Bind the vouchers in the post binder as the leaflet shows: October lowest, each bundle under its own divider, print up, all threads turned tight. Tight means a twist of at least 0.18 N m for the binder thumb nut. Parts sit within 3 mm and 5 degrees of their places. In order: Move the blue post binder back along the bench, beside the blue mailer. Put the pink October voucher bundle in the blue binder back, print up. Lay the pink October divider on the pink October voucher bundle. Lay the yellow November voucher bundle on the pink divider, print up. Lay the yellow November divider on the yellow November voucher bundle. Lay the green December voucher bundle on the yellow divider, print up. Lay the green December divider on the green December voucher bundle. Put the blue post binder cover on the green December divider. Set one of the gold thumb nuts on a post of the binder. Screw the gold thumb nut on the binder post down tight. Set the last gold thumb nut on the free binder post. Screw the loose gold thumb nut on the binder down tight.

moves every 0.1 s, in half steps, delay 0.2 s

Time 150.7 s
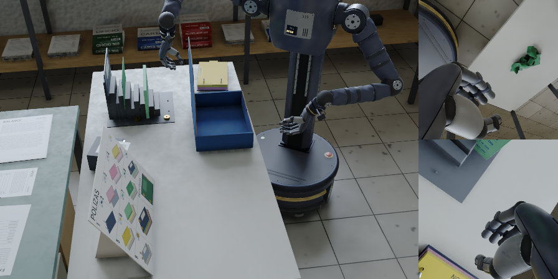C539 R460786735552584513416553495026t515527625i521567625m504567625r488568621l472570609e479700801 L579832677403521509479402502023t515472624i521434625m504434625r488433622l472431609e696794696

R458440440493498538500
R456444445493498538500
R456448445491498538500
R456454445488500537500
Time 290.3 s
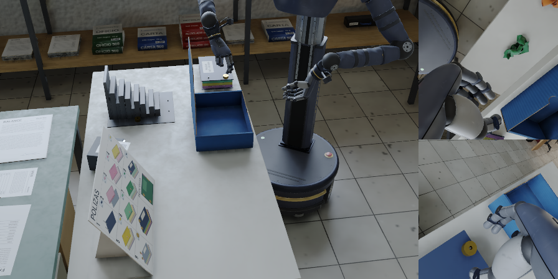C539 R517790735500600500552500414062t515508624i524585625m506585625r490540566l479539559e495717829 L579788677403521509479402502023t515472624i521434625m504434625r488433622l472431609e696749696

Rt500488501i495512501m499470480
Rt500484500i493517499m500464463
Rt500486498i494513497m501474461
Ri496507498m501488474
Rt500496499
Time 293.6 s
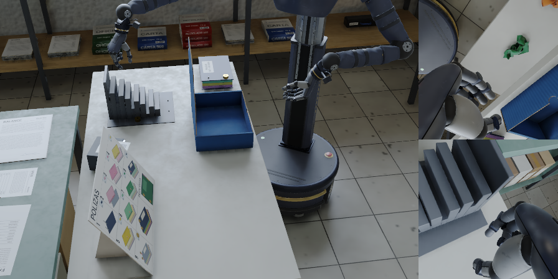C539 R403777728523597510425525439023t515520625i516573626m506543574r490540566l478539560e474714781 L579788677403521509479402502023t515472624i521434625m504434625r488433622l472431609e696749696

R481462512523524520500
R488464514523524520500
R495466516522522523500
R500468521520522525500
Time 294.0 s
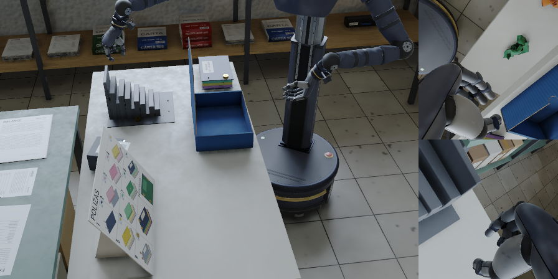C539 R397770730514597522413523455023t515520625i516573626m506543574r490540566l478539560e473711781 L579788677403521509479402502023t515472624i521434625m504434625r488433622l472431609e696749696

R507474523518522526500
R512478526516520524500
R513484523513516521500
R512490517510514518500
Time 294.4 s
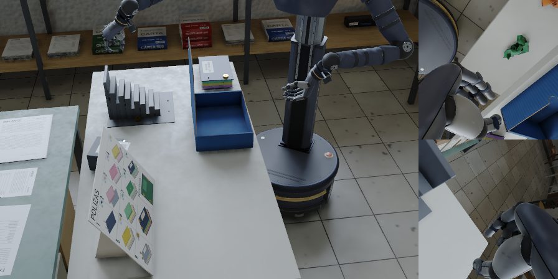C539 R397763734501594534404511474023t515520625i516573626m506543574r490540566l478539560e473709785 L579788677403521509479402502023t515472624i521434625m504434625r488433622l472431609e696749696

R507494510507508510500
hold
hold
hold
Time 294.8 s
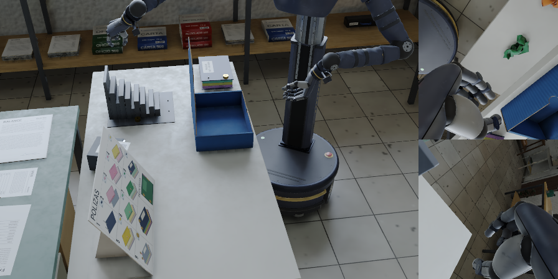C539 R399760739493591542401500484023t515520625i516573626m506543574r490540566l478539560e473708789 L579788677403521509479402502023t515472624i521434625m504434625r488433622l472431609e696749696

Re496488499
Re494478502
Re494472502
Re494472500
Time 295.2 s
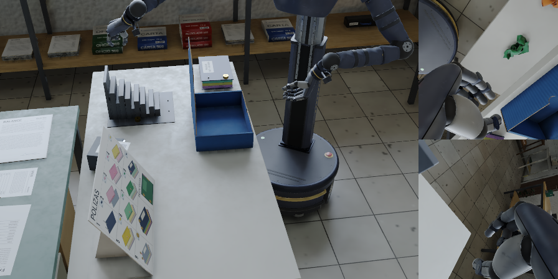C539 R399760739493591542401500483023t515520625i516573626m506543574r490540566l478539560e473707788 L579788677403521509479402502023t515472624i521434625m504434625r488433622l472431609e696749696

Re496474501
Re496476499
Re495474497
hold
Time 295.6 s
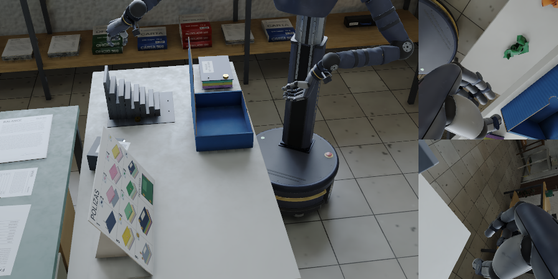C539 R399760739493591542401500483023t515520625i516573626m506543574r490540566l478539560e472701788 L579788677403521509479402502023t515472624i521434625m504434625r488433622l472431609e696749696

Re497480497
Re497476497
Re497476497
Re496480495
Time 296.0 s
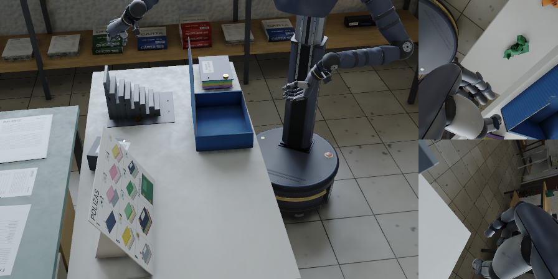C539 R399760739493591542401500483023t515520625i516573626m506543574r490540566l478539560e471697788 L579788677403521509479402502023t515472624i521434625m504434625r488433622l472431609e696749696

Re499480496
Re499480496
Re498480494
Re498478494
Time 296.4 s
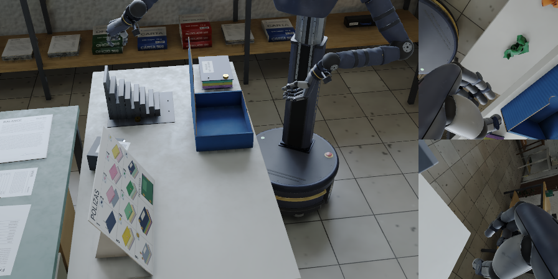C539 R398760739493591542401500483023t515520625i516573626m506543574r490540566l478539560e470692787 L579788677403521509479402502023t515472624i521434625m504434625r488433622l472431609e696749696

R502500499e498478492
Re499478490 Le500498500
hold
hold
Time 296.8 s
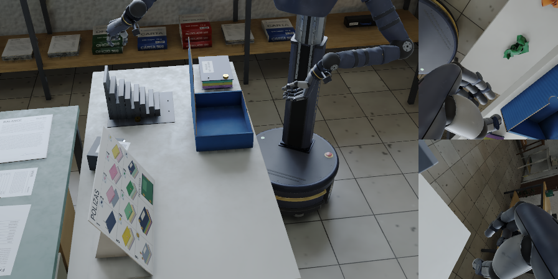C539 R399760739493591542401500484023t515520625i516573626m506543574r490540566l478539560e470688785 L579788677403521509479402502023t515472624i521434625m504434625r488433622l472431609e696748697

hold
hold
B500500505
B500500518
B500500535
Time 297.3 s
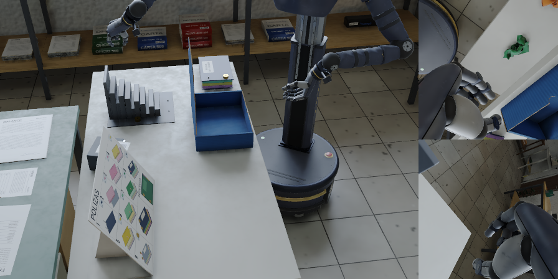C539 R399760739493591542401500483023t515520625i516573626m506543574r490540566l478539560e470686785 L579788677403521509479402502023t515472624i521434625m504434625r488433622l472431609e696748696

R502498493 B500500550
L503500497 B500500561
R503498495 L504500499 B500500568
B500500568
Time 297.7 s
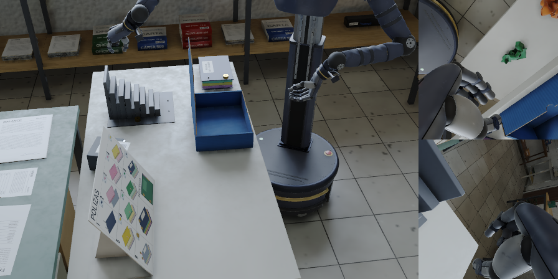C539 R402760720490591541403500475023t515520625i516573626m506543574r490540566l478539560e469686772 L587788675402521500479402500023t515472624i521434625m504434625r488433622l472431609e703748704

B500500564
B500500554
B501500541
B501500524
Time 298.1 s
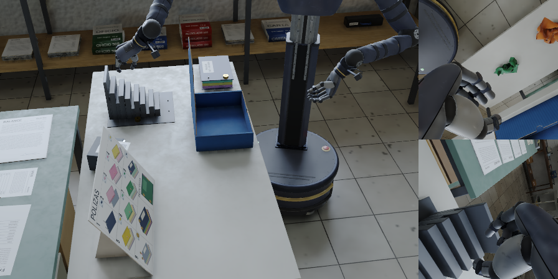C539 R417760679481591538410500456023t515520625i516573626m506543574r490540566l478539560e471686743 L607788672404521481479402496023t515472624i521434625m504434625r488433622l472431609e714748724

R497502503
R495502506 L496500501
hold
hold
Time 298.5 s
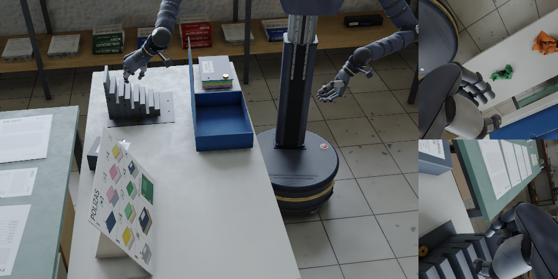C539 R425760663478590537414500449023t515520625i516573626m506543574r490540566l478539560e474686732 L615788672406521473480402494023t515472624i521434625m504434625r488433622l472431609e717748733

R502498499
hold
hold
hold
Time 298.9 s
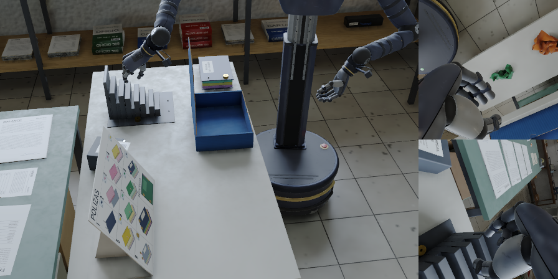C539 R424760664478591536414500449023t515520625i516573626m506543574r490540566l478539560e474686733 L615788672406521473480402494023t515472624i521434625m504434625r488433622l472431609e717748733

hold
R500506500e500506500 L500506500e500506500
R500518500e500518500 L500518500e500518500
R500534500e500534500 L500534500e500534500
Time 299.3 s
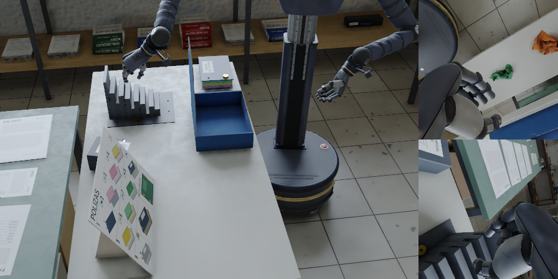C539 R424760664478591536414500449023t515520625i516573626m506543574r490540566l478539560e474686733 L615788672406521473480402494023t515472624i521434625m504434625r488433622l472431609e717749732

R500546500e500544500 L500546500e501542502
R500552500e501546498 L500552500e499544502
R500546500e501542498 L500546500e499542502
R500540500e500540500 L500540500e500540500
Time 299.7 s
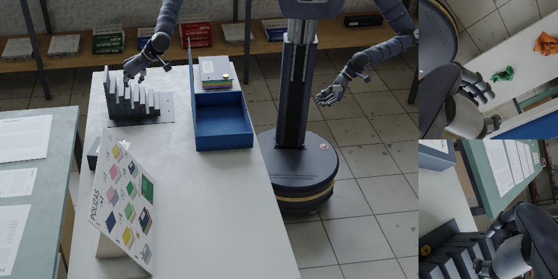C539 R424767664478591537414500449023t515520625i516573626m506543574r490540566l478539560e474692732 L615795672406521473480402494023t515472624i521434625m504434625r488433622l472431609e717754733

R500540500e500540500 L502540499e500540500
R500540500e500540500 L502540499e500540500
R500538500e500540500 L500540500e500540500
R500538500e500538500 L500540500e500540500
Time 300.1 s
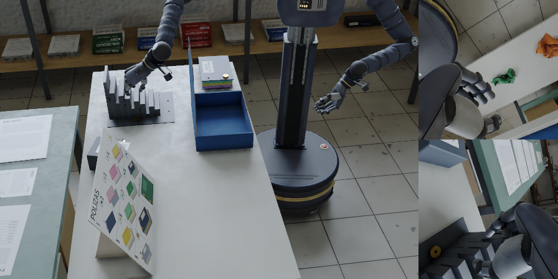C539 R424777664478591536414500449023t515520625i516573626m506543574r490540566l478539560e474701732 L615804672406521473480402495023t515472624i521434625m504434625r488433622l472431609e717763733

R501540502e500540500 L501540502e500540500
R502532499e499538502 L501532502e502540499
R500518500e499530504 L500518500e503530497
R500504500
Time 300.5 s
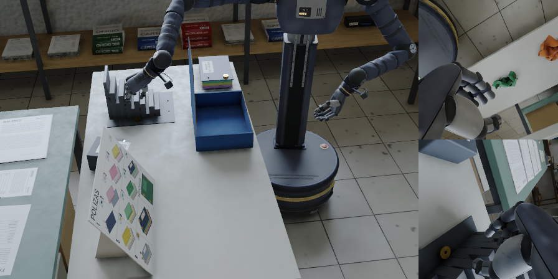C539 R424785664478591537414500449023t515520625i516573626m506543574r490540566l478539560e474710732 L615813672406521473480402494023t515472624i521434625m504434625r488433622l472431609e717772733

hold
hold
hold
hold
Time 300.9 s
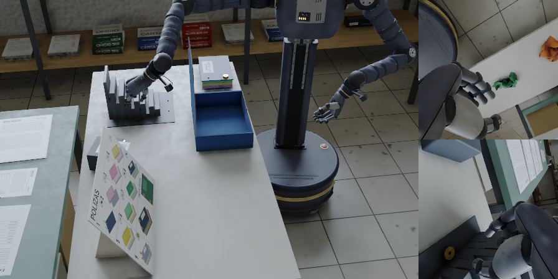C539 R424787664478591536414500449023t515520625i516573626m506543574r490540566l478539560e474714733 L615815672406521473480402494023t515472624i521434625m504434625r488433622l472431609e717776732

R501528498
R503554497
R505562494
R505554494
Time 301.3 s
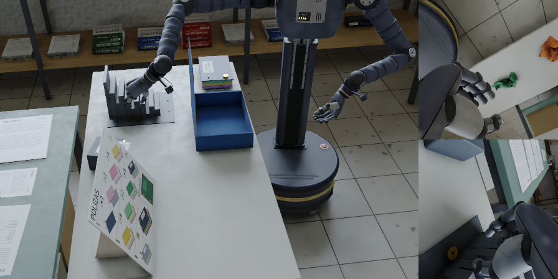C539 R424791664478591537414500449023t515520625i516573626m506543574r490540566l478539560e474714732 L615815672406521473480402494023t515472624i521434625m504434625r488433622l472431609e717776732

R501532498
R500510500
hold
hold
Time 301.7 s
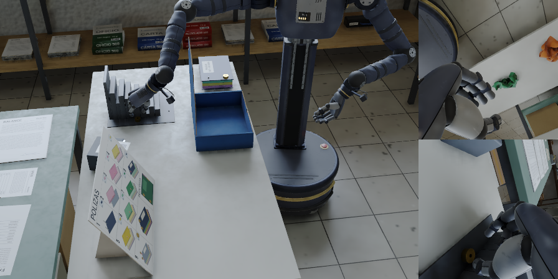C539 R425801663478590537414500449023t515520625i516573626m506543574r490540566l478539560e476718727 L615815672406521473480402494023t515472624i521434625m504434625r488433622l472431609e717776732

R499518511500498500500
R498536521
R497542524
R495536518
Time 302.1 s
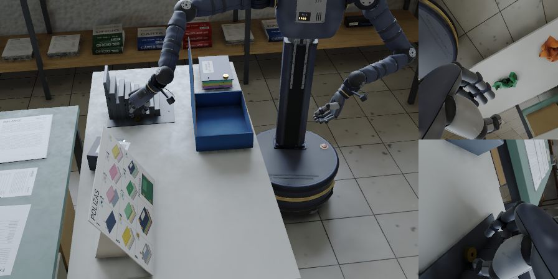C539 R425803665478591536414500448023t515520625i516573626m506543574r490540566l478539560e476718728 L615815672406521473480402494023t515472624i521434625m504434625r488433622l472431609e717776732

R496530514
R497524511
R498514507
hold
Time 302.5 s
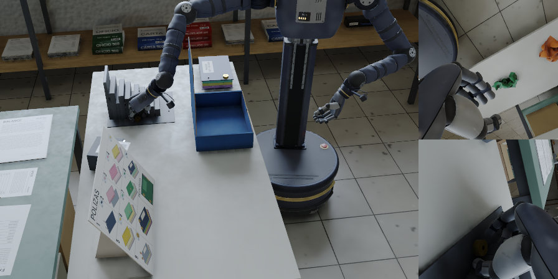C539 R424811668478591536415500448023t515520625i516573626m506543574r490540566l478539560e476721728 L615815672406521473480402494023t515472624i521434625m504434625r488433622l472431609e717776732

hold
Rt499505500i499496500
Rt499506500i499495500
Rt500506500i500495500
Rt500506500i500494500m500500501
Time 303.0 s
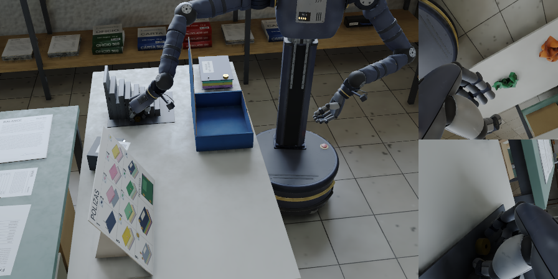C539 R423812669478591536414500448022t515521625i515572626m506543574r490540566l478539560e476722728 L615815672406521473480402494023t515472624i521434625m504434625r488433622l472431609e717776732

Rt500505500i500494500
Rt500505500i500494500
Rt500502499i500496499
Rt501508497i502491497m500500498r500500499l500501498
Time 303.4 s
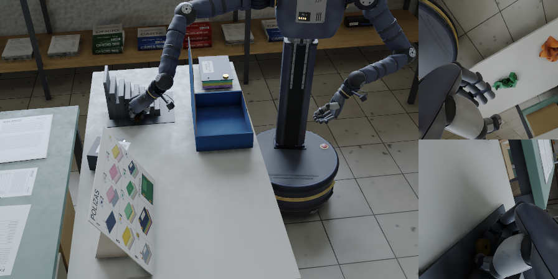C539 R423812669478591536414500448011t515529625i515567626m506543574r490540566l479539560e476722728 L615815672406521473480402494023t515472624i521434625m504434625r488433622l472431609e717776732

Rt501514495i502485495m500500497r500500497l501500497
Rt501517495i502484495m500500497l501501497
Rm500500497r500500497l501501497
Rm500500497r500500497
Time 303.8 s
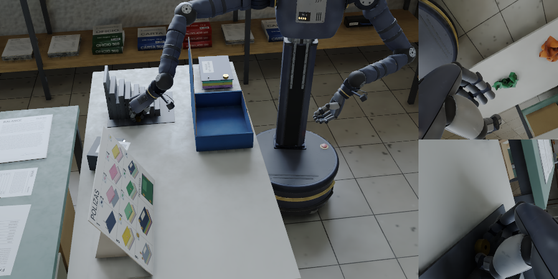C539 R423812669478591536414500448009t515529624i515564625m506543572r490540564l479539558e476722728 L615815672406521473480402494023t515472624i521434625m504434625r488433622l472431609e717776732

Rt502516495m500500497r500500497l500500498
Rm500500497r500500497l500500498
hold
R502496499m500500497r500501497l500501498
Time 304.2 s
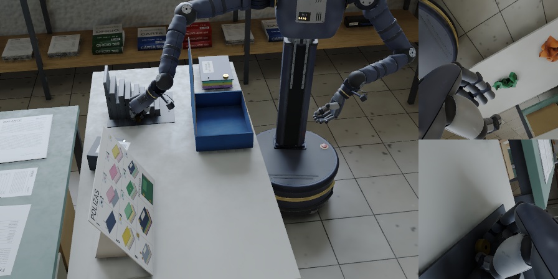C539 R423812669478591536414500448009t515530624i515564625m506543569r490540561l479540555e476722728 L615815672406521473480402494023t515472624i521434625m504434625r488433622l472431609e717776732

R503482495e499486504
R505462488m500500497l500501498e497480505
R507444481e496480507
R509432474m500501498r499501499e497480509
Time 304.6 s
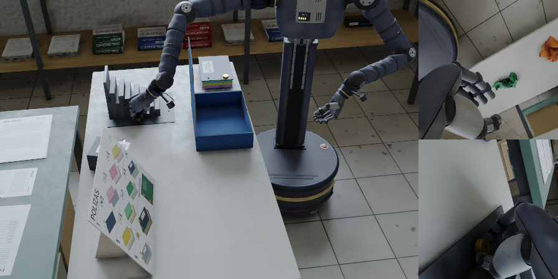C539 R424809668478591536415500448009t515530624i515565625m506543566r490541558l479541553e476721728 L615815672406521473480402494023t515472624i521434625m504434625r488433622l472431609e717776732

R509428474e497476505
R507430481
R503440489m500501499r500502499
R502456493
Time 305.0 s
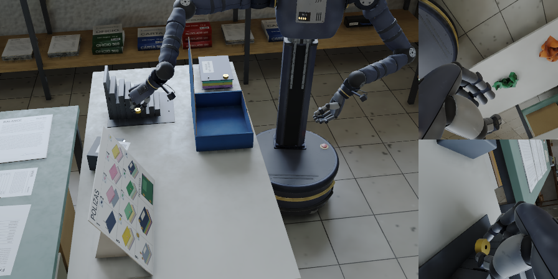C539 R426795663478591536415500448009t515530624i515565625m506544563r490541557l478541552e475716730 L615815672406521473480402494023t515472624i521434625m504434625r488433622l472431609e717776732

R501476496
hold
hold
hold
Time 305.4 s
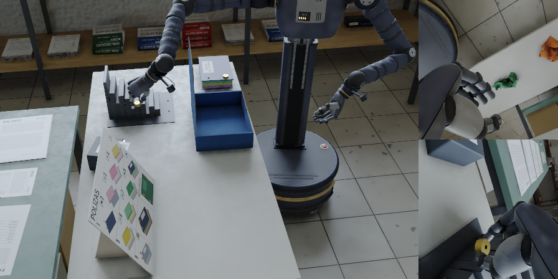C539 R426787662478591536414500448010t515530624i515565625m506545562r490543556l478541551e474714731 L615815672406521473480402494023t515472624i521434625m504434625r488433622l472431609e717776732

R502496499 L501496502
R502484499e500482500 L501484502e500486500
R500468500e500466500 L500470500e500470500
R500454500e499456502 L502456499e499458498
R500446500e499456504 L500446500e501456498
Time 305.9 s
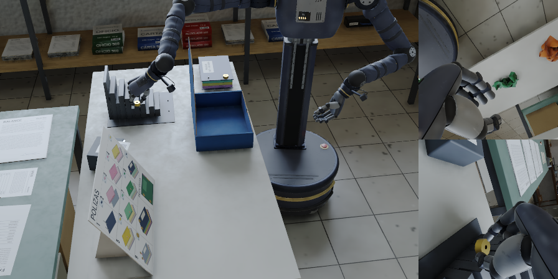C539 R426786662478591536414500448010t515530624i515565625m506545562r490543556l478541551e474712731 L615814672406521473480402494023t515472624i521434625m504434625r488433622l472431609e717775732

R500450500t501515495e499456504 L500450500e501456498
R500456500e499458502 L500456500e500458500
R500462500e500458500 L502462499e501460502
R500462500e500458500 L500460500e500460500
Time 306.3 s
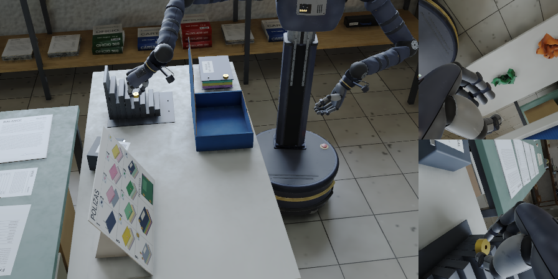C539 R426775662478591536415500448010t515530624i515565625m506545562r490543556l478541551e474703732 L615803672406521473480402494023t515472624i521434625m504434625r488433622l472431609e717765732

R502460499e501460502 L500460500e500460500
R502458499e499460502 L500460500e500460500
R501466502e500460500 L500468500e499462502
R501480502e501470498 L500482500e499470502
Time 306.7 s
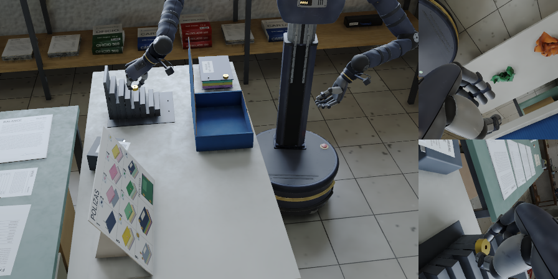C539 R426767662478591536415500448010t515530624i515565625m506545562r490543556l478541551e474694731 L615795672406521473480402494023t515472624i521434625m504434625r488433622l472431609e717757732

R500494500
hold
hold
hold
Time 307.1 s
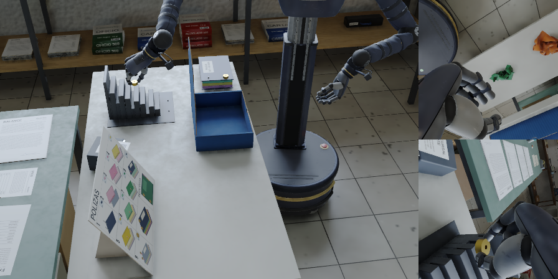C539 R426762662478591536414500448010t515530624i515565625m506545562r490543556l478541551e474688731 L615790672406521473480402495023t515472624i521434625m504434625r488433622l472431609e717751732

hold
B500500495
B500500482
R499500502 B500500465
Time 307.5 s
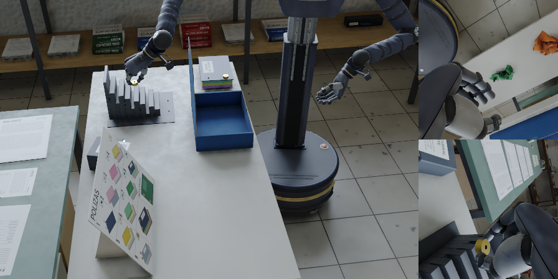C539 R426762662478591536414500448010t515530624i515565625m506545562r490543556l478541551e474689731 L615791672406521473480402494023t515472624i521434625m504434625r488433622l472431609e717751732

B500500449
R495500506 L497498503 B500500438
R497500505 L497498503 B500500433
Rt500515496 B500500433
